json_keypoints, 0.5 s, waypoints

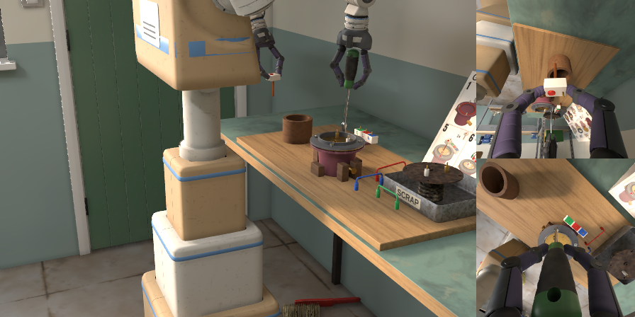R 392 -87 253, -2 10 -99, 60 -79 -9, 20, tips 0 -18 145, 0 19 146. L 331 271 218, 13 -47 -88, 97 26 0, 31, tips 0 24 146, 0 -23 146. Base. Camera -442 -1405 591, 34 88 -34, 93 -37 -1
{"right": {"points": [393.8, -99.3, 372.8, 379.7, -71.3, 255.2, 403.7, -103.0, 251.6], "thumb": [0.0, -17.8, 145.2], "index": [0.0, 18.8, 146.1]}, "left": {"points": [316.3, 327.0, 322.8, 355.8, 277.7, 217.7, 307.0, 264.6, 217.6], "thumb": [0.0, 24.0, 145.6], "index": [0.0, -23.2, 146.4]}, "base": [0.0, 0.0, 0.000]}

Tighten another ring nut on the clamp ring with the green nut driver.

{"right": {"points": [386.9, -79.2, 371.6, 381.5, -65.4, 251.9, 394.3, -87.3, 251.5], "thumb": [0.0, 7.2, 132.6], "index": [0.0, -16.7, 127.3]}, "left": {"points": [316.2, 326.7, 323.0, 348.6, 275.6, 217.8, 314.1, 266.4, 217.8], "thumb": [0.0, 12.2, 141.8], "index": [0.0, -7.1, 140.8]}, "base": [0.0, 0.1, 0.000]}
